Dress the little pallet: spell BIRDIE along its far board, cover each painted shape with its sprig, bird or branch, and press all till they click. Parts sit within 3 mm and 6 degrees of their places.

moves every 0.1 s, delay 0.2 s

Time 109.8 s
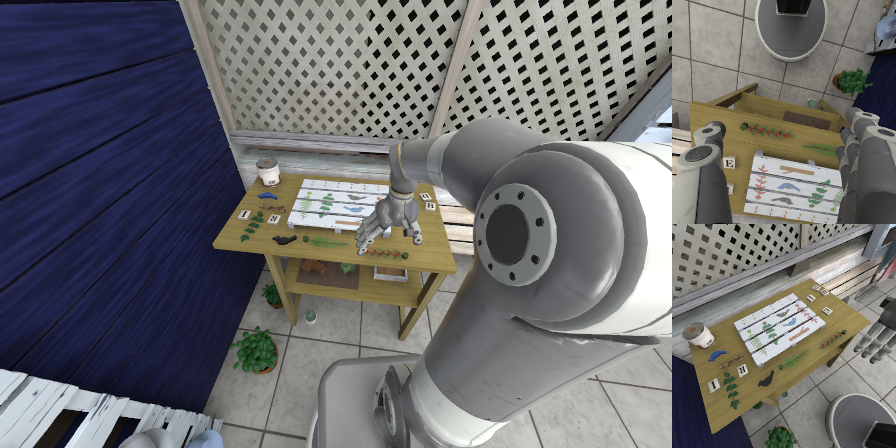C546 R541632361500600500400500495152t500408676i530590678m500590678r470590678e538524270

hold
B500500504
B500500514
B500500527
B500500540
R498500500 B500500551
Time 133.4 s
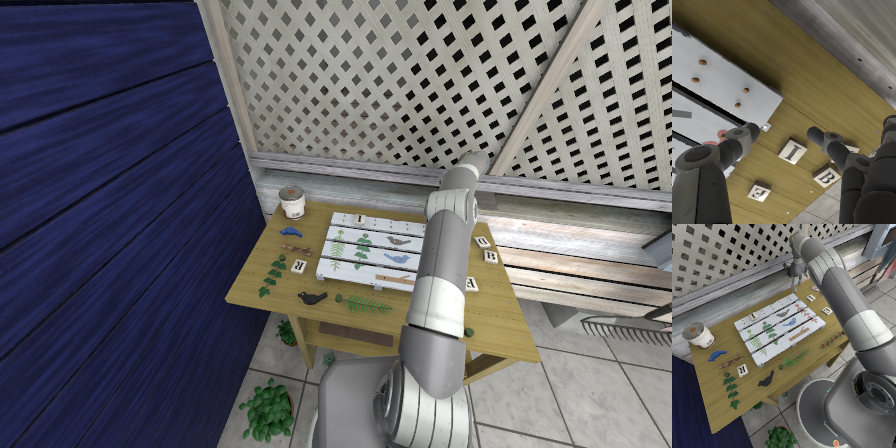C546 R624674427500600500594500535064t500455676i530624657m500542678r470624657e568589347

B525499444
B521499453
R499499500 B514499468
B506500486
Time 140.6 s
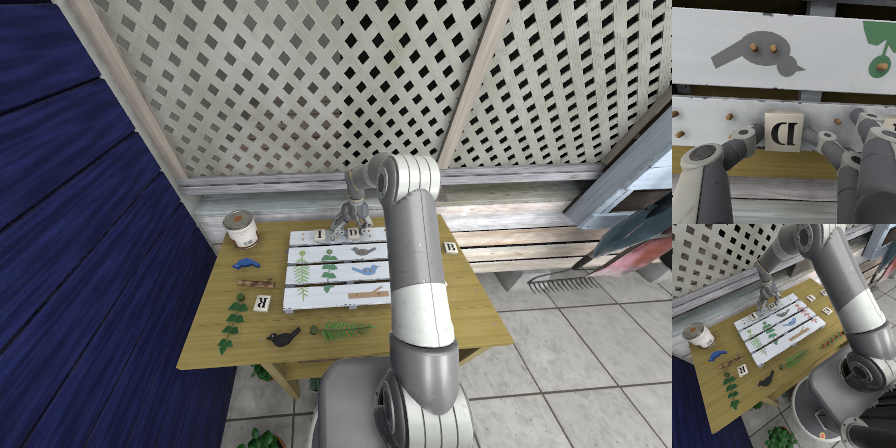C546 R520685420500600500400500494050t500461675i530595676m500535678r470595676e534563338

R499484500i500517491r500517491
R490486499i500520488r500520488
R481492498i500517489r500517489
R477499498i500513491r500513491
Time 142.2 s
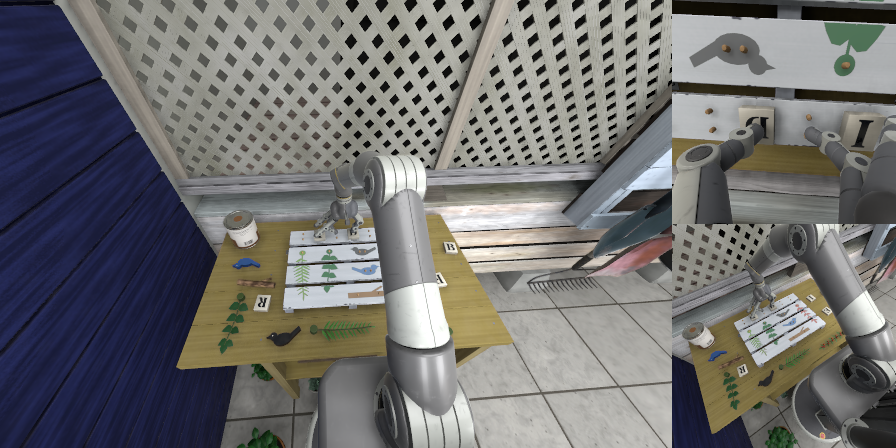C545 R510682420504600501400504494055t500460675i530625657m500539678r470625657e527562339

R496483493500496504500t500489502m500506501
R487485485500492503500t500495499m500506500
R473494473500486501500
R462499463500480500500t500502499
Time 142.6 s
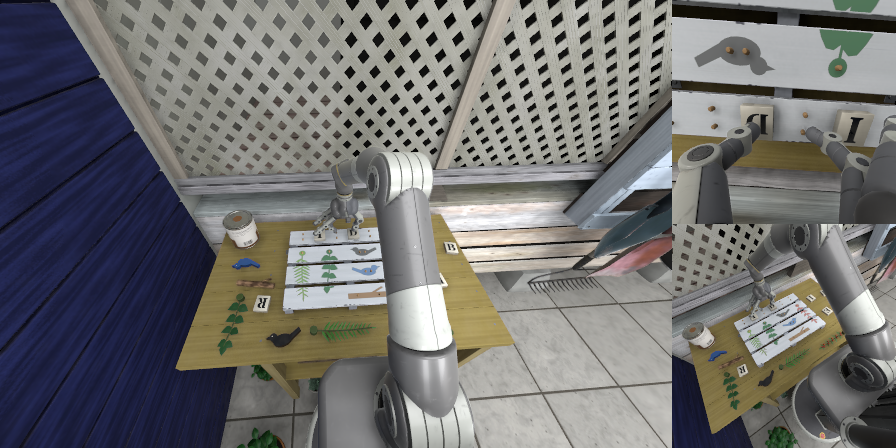C545 R508677417500600500401500489068t500452678i530625657m500543678r470625657e529557334

R456500456500476500500t500501499
R456499454499475500500
R456499454499476500500
R455500455499476500500
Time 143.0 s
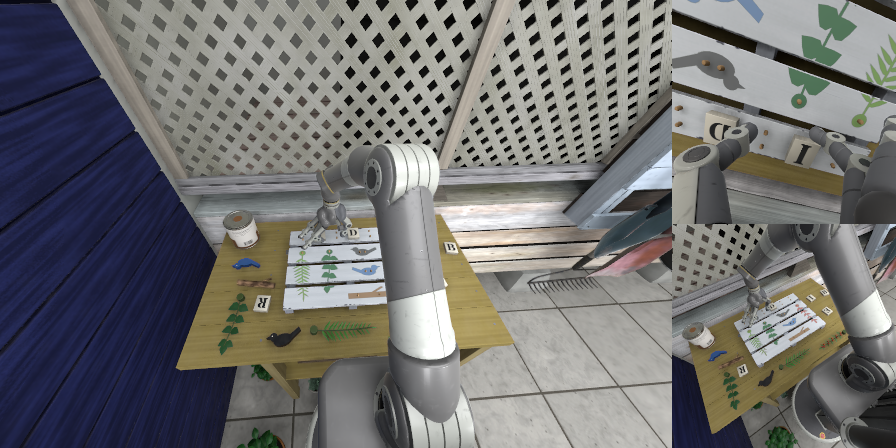C545 R491676400500600500409500458069t500452676i530625657m500545678r470625657e525550326

R454500454500475500500
R454500454500476500500
R455500454499476500500
R455500454499475501500
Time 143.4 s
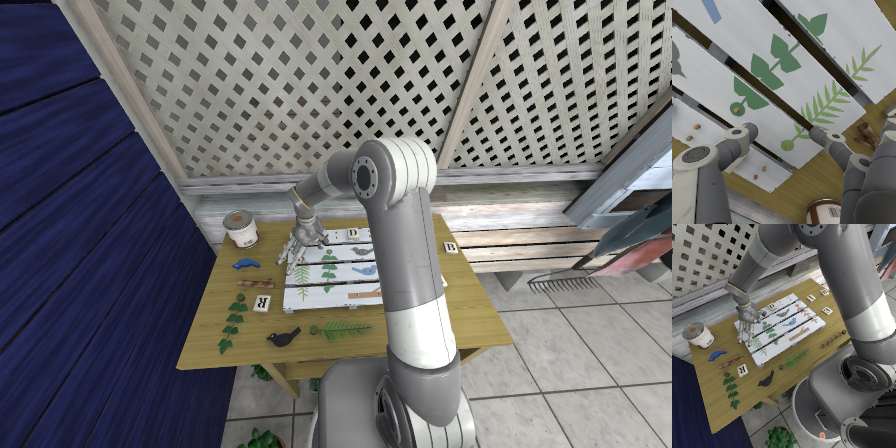C546 R470676380500600500432501427069t500453676i530625657m500545678r470625657e518545319

R455500454499475501500e482497489
R455501454499476500500
R456509455500477500500
R460517460500478500500
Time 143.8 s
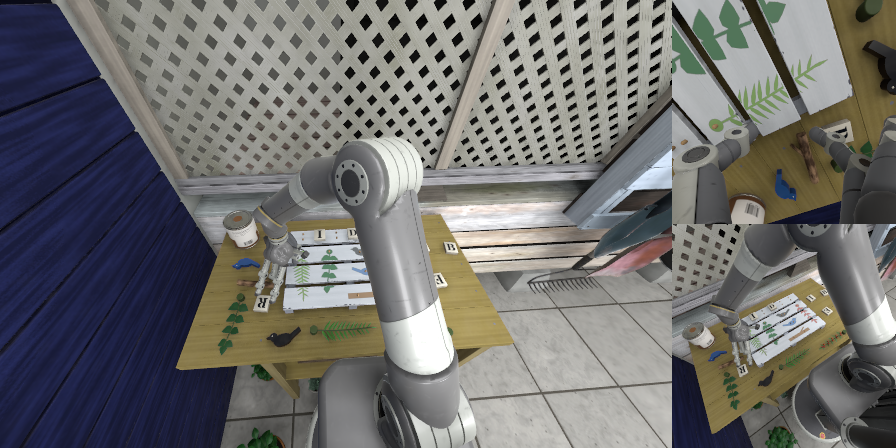C546 R447676356500600500469500405069t500453676i530625657m500545678r470625657e510544314

R471521470499484500500
R482520481499490501500
R492513491500495501500
hold
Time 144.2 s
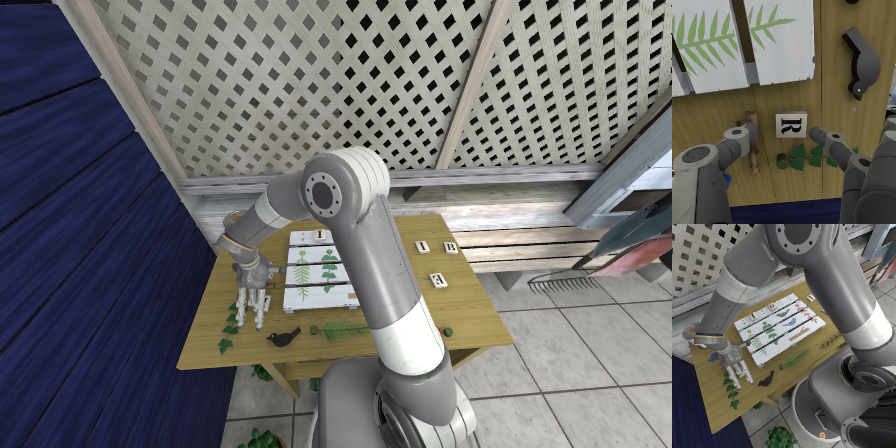C546 R435684343501600500493500400069t500453676i530625657m500545678r470625657e501549315

hold
hold
R500507501
R500515501500501500500
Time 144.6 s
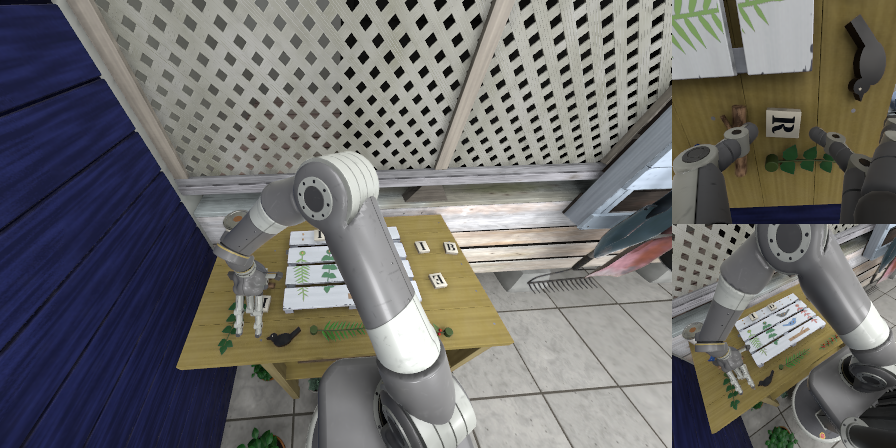C546 R433686342500600500495500400069t500453676i530625657m500545678r470625657e500549315

R500519501
R500518501t500504500m500496500
R500513500t500512500m500488500
R500509500t500503500i500499501m500495500r500499501
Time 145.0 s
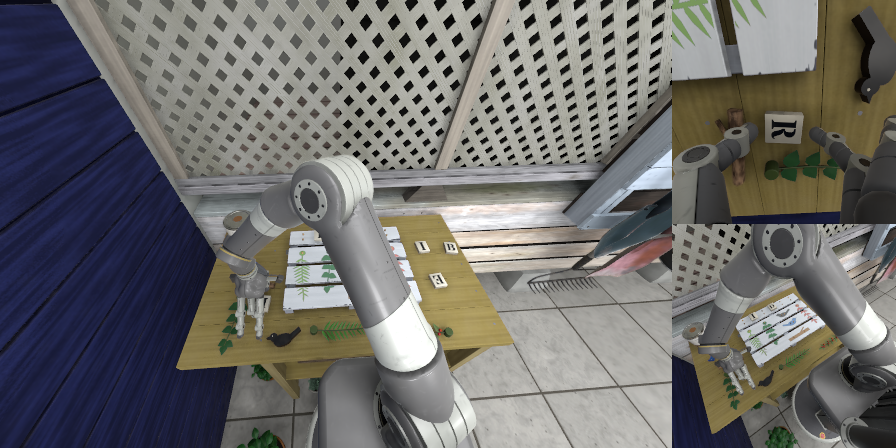C546 R433692342501600500494500400069t500453676i530625657m500545678r470625657e497553318

R500504500t500502500i500499500r500499500
Rt500501500m500499500
Rt500506499i500498502m500492499r500498501
Rt500510498i500494505m500486497r500494505
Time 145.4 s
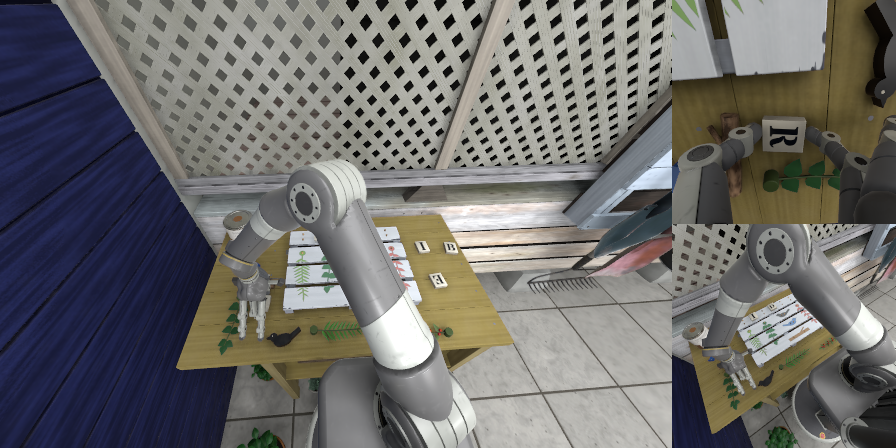C546 R433696342500600500494500400058t500458676i530623658m500539678r470623658e496555319

R500499500t500511498i500492506m500485497r500493505
R500497500i500492506r500492506
R501491500t500510498i500492506m500485497r500492506
R501486500i500492505r500492505
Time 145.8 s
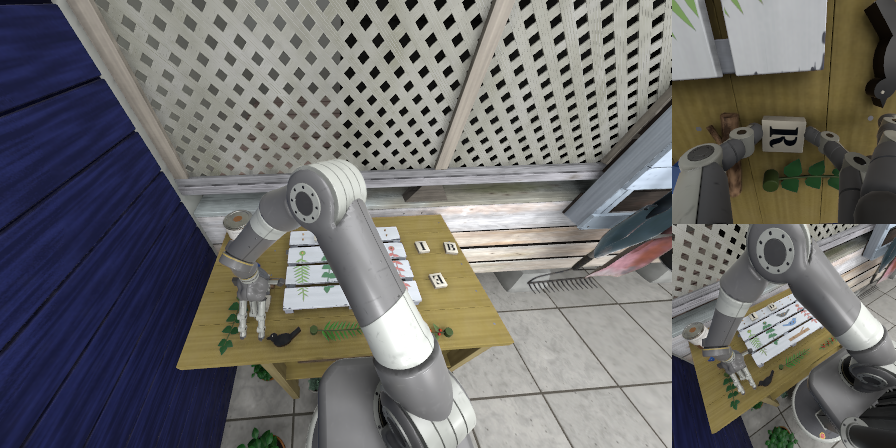C546 R433695342500600500494500400053t500460676i530616663m500537678r470616663e497554319

R500481500i500492505r500492505
R500481500i500492505r500492505
R500488500i500492505r500494504
R500496500i500492505r500494504
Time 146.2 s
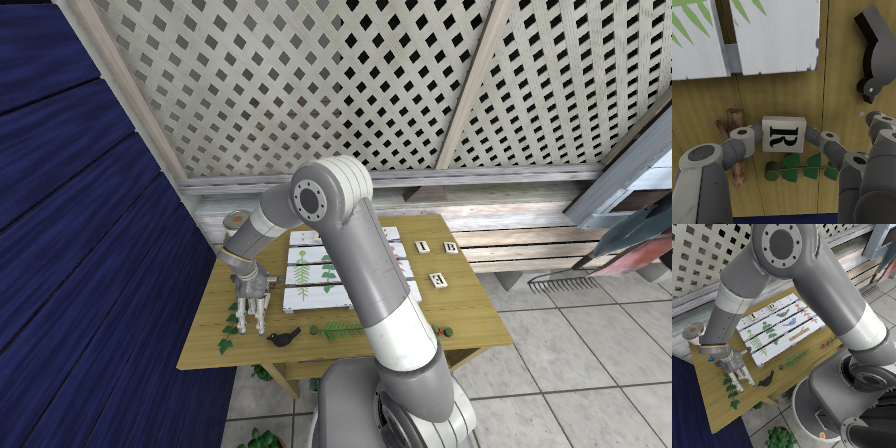C546 R433689342500600500494500400053t500460676i530608669m500536678r470608668e500550316

Ri500491504r500494504
Ri500492504r500493504
R501498501500501500500r500493504
R506490506500508500500
